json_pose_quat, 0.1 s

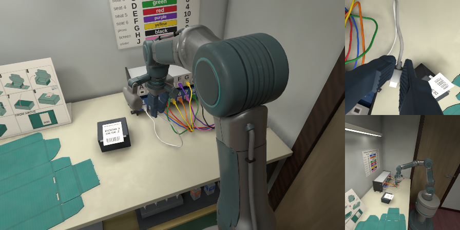R 535 109 177, 8 9 -99, -47 88 4, 12. Base. Camera -94 175 724, 73 -15 -67, -22 -97 -2
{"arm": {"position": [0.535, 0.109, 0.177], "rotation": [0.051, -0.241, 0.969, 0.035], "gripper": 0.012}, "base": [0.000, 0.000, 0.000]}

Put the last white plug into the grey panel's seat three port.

{"arm": {"position": [0.588, 0.089, 0.178], "rotation": [0.054, -0.180, 0.982, 0.024], "gripper": 0.006}}
